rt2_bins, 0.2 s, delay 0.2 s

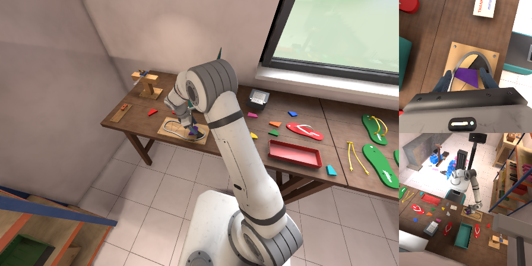R 487 344 48, 14 -40 -90, -94 -34 0, 67. Base. Camera -5 172 685, 58 17 -80, 28 -96 0

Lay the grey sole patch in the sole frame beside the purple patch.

0 127 98 135 147 132 165 146 128 128 128
